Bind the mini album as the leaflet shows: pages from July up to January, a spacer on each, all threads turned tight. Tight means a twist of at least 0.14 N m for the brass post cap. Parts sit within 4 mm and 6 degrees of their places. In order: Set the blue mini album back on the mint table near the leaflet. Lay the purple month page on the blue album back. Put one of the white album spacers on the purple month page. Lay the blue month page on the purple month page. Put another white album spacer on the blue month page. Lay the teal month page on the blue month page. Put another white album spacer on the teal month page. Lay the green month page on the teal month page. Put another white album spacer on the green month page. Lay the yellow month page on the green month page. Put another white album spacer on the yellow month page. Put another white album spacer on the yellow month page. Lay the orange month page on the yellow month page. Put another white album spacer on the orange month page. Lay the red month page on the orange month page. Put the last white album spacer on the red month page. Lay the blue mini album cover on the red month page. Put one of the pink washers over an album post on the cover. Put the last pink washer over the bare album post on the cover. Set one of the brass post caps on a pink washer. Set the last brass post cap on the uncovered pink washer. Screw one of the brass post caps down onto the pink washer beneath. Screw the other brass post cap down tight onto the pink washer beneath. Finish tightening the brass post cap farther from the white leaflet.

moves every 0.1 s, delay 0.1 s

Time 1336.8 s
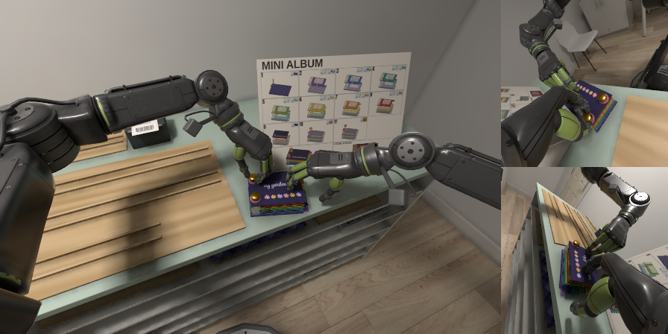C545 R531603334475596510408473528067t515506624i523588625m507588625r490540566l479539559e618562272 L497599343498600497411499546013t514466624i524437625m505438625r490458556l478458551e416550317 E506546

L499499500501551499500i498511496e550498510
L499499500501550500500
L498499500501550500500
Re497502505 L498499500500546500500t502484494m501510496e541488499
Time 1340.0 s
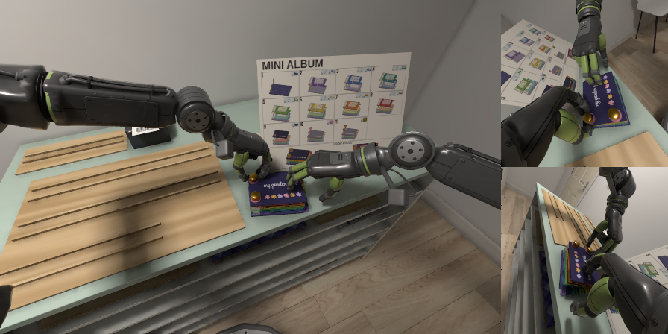C545 R532603334475596510408473528067t515506624i523588625m506587625r490540566l479539559e618562272 L497599343501600497411499454023t514473624i523435625m506434624r490457556l478458551e406530310 E506546

L500501500499468501500e504503503
L500500502500465501500e503518508
L499500503500462500500e509518510
L499500502500457500500i501501500
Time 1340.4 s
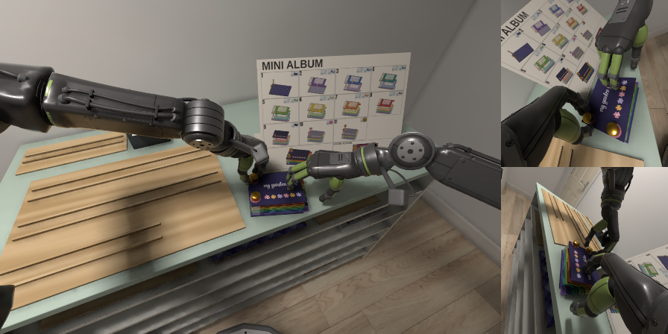C545 R532603334475596510408473528067t515506624i523588625m506588625r490540566l479539559e618562272 L497599343502600497444499417023t514473624i523435624m506434624r490457556l478458551e408529311 E506546

L500501501500452501500
L501501501499449501500i500500501
L500501501499449501500t500501500r500501501l500500501e548495511
L500501500499448501500t501501500i500498500m500499500r500502504l500502504e550492507
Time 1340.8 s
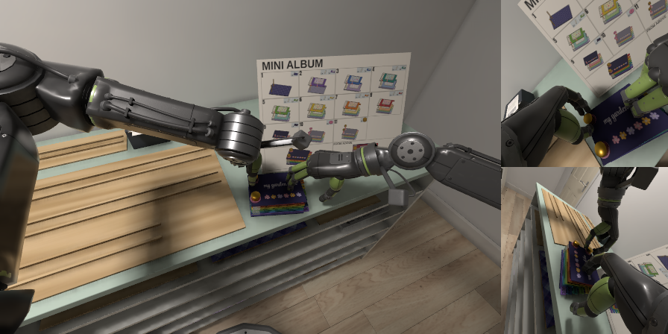C545 R532603334475596510408473528067t515506624i523588625m506588625r490540566l479539559e618562272 L497599343504600500512499401023t514473624i523435625m506434624r490457556l478458551e421530316 E506546

Rm499491501 L500500500499452501500i500498500m500499501r500501503l500501503
L500500500499470501500r500502506l501502505e528499502
Lr500500504l501500503
Li500499500r500500504l500500503
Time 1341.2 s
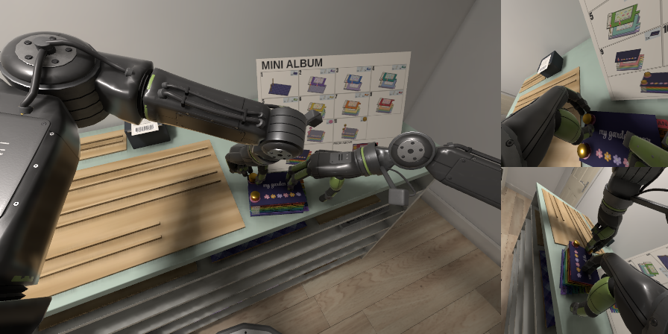C545 R531603334475596510408473528068t515506624i523588625m506589625r490540566l479539559e618562272 L497598343503600502563500422026t514474624i523434625m507433625r490459561l478460555e438528318 E506546

Lr500500502l500500502
Lt500496500i501504500m500505500r500501504l501501503
R501518498m500490503 L500501501500501500500i500504500r500501503
L499501500500503500500m500505500
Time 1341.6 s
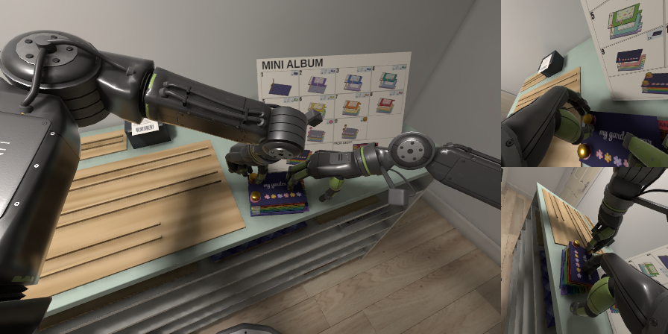C545 R531603334475596510408473528068t515506624i523588625m506588624r490540566l479539559e618562272 L497598343503600502563500422023t515472624i524435625m507435625r490459565l479461559e439528318 E506546

L499501500500507500500t501502500i500504500m500504500
L499501501500513500500t501497499i500501500m500502499
L499501502500528499500t502482494i499507497m499508496r500500498l500500498
L499500502500543499500t503468488i498514495m499513493r500500497e462497494
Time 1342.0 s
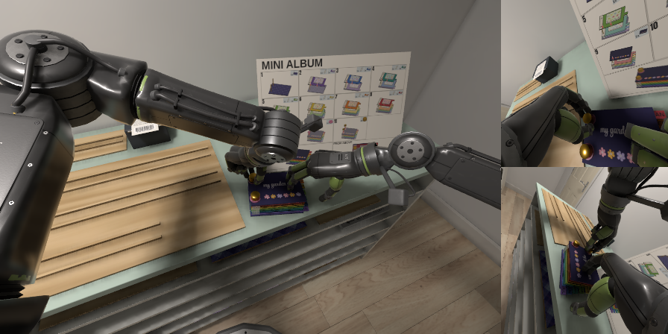C545 R531603334475596510408473528068t515506624i523588625m506588625r490540566l479539559e618562272 L497599343503600501549500413017t515471624i524438625m506439625r490460566l479461559e436528318 E506546

L499499502500549499500t504465484i497516493m499515492l501500497
L499499502501550499500t504466484i497517493m499515492r500500497e454503489
L500499502501551499500t503468485i497518493m499515493r500500497l501499497
L500498502501550499500t502470486m500513494e463505487
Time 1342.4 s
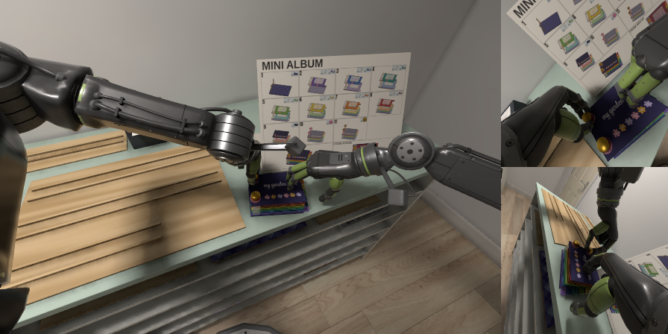C545 R531603334475596510408473528067t515506624i523588625m506588625r490540566l479539559e618562272 L497600343502600499478499402012t516466623i523437625m505442623r490460562l479461556e419528315 E506546

L500498502500543498500t501473488i498517494m501512495r500500497l500500498e475498488
L500498501500537499500t501475490i498516494m501510495l500500498
L501498501500534499500t500478492i498515495m500509496r500499497l500500498
L501498501500533499500t499481493i499513496m500508496l500499498
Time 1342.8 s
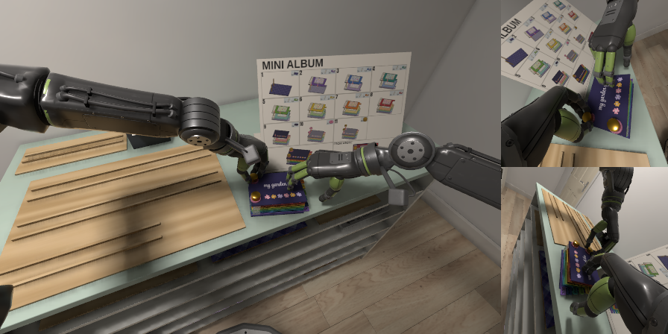C545 R531603334475596510408473528067t515506624i523588625m507587625r490540566l479539559e618562272 L497599343501600497425499434012t516467623i523437625m505441624r490460559l479460554e407529310 E506546

Rm499491503 L500498500500532499500t499482494r500499498e493525503
L500498500501532499500t499484495i499511497m501507497r500499498l500499499
L499498500501535499500t500485495i498510497l500499499
L499498500500538499500t501486495i498509497m500507497r499499499
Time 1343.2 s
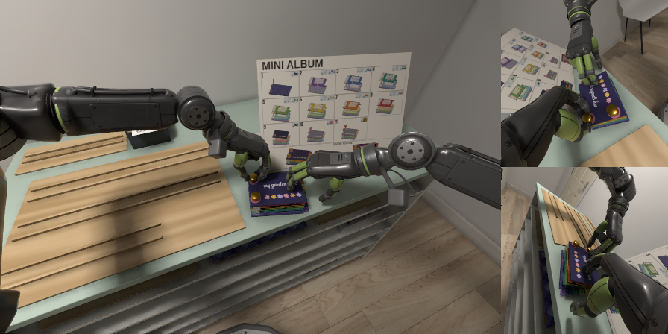C545 R531603334475596510408473528067t515506624i523588625m507587625r490540566l479539559e618562272 L497600343500600497403500477013t514467624i524438625m506440625r490458557l479459552e405538311 E506546

Rm499492503 L499498500500542500500t501487496m500507497r499499499l500499499
L499498499501547500500t501488496e530516514
L499498499501550499500m500508496
L499498499500551499500t501487496e545506514
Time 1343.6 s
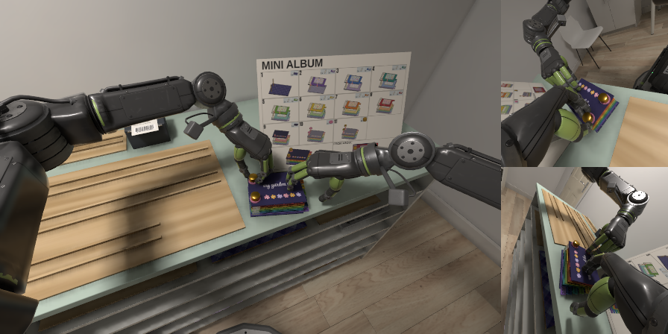C545 R531602334475596510408473528067t515506624i523588625m506588625r490540566l479539559e618562272 L497599343498600498409499541014t514467624i524437625m506439625r490458556l478458551e413548316 E506546

L498499499500551500500r500499500
R501518497 L498499499501551500500t502485495i498510496m500509496
L497499499501551501500e551497505
L497499500501550501500t503484495
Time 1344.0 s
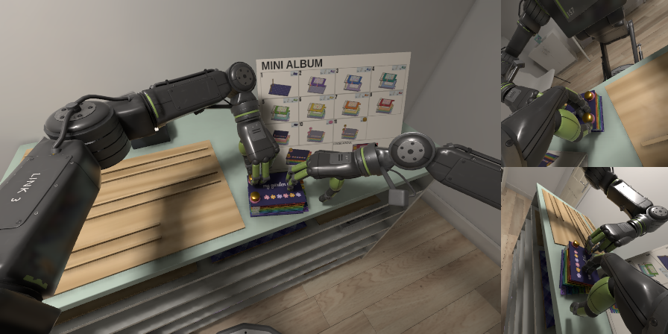C545 R531603334475596510408473528068t515506624i523588625m506588625r490540566l479539559e618562272 L497600343498600499462500592014t514468624i523438625m506440625r490457556l478458551e433551321 E506546

R501518498 L497499500501543501500t503482494e538490499
L497499500500524501500i499510497
Rm499490502 Lt503481493
hold
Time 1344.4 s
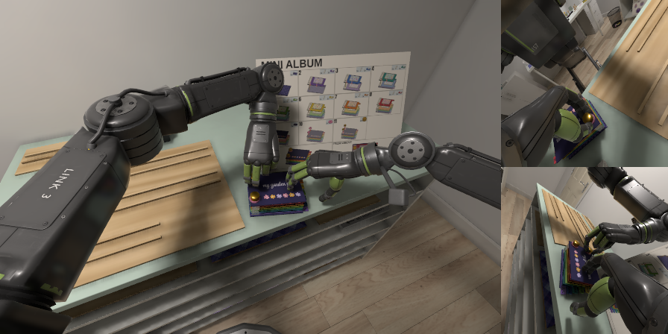C545 R531603334475596510408473528068t515506624i523588625m507589626r490540566l479539559e618562272 L497599343498600500510500599013t514468624i524439625m506441625r490457556l478458551e448548321 E506546

L496499501501500502500t503481494i498509497
L496499501501499502500t502489497i499505498m500505498
L496498501501495502500t500498500i500501500m500501500
L496497501500486502500t500502500i500498500m500498500
